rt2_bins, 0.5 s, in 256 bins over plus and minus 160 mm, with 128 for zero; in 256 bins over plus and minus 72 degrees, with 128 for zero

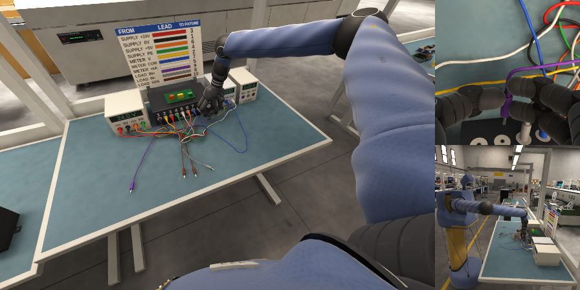R 875 -171 53, 1 26 -96, -19 95 26, 2, tips 0 -14 159, 15 8 160, -15 12 161. Base. Head -15 48. Camera 135 -26 640, 64 -17 -75, -26 -97 0

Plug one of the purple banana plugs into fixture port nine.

0 129 128 127 128 128 128 255 128 128 128 128 128 128 128 128 128 128 128 128 128 128
